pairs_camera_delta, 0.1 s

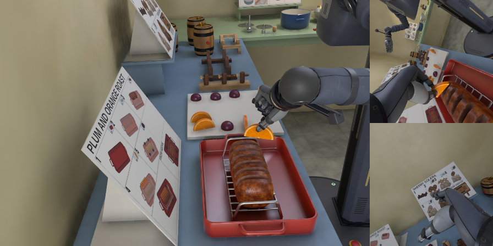R 144 -575 1312, -51 71 -48, -83 -27 48, 96, tips 15 -12 123, 21 106 124, 4 106 125, -13 107 122, -28 104 102. L 190 4 844, -38 64 66, -35 56 -75, 0, tips 15 -37 124, 16 -55 126, 6 -44 64, -10 -42 57, -21 -41 52. Base. Camera 591, -6 -87 -50

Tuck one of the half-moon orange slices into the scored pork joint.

R: position x=+0 y=+0 z=+0 | L: position x=-10 y=+15 z=-37 rotation rx=-1.1 ry=-7.8 rz=-4.4 thumb thumb_x=+1 thumb_y=-9 thumb_z=-3 index index_x=+2 index_y=+9 index_z=-3 middle middle_x=+0 middle_y=+0 middle_z=+0 ring ring_x=+0 ring_y=+0 ring_z=+0 little little_x=+1 little_y=+1 little_z=+1 | base forward=+0 left=+0 turn_left=+0.0
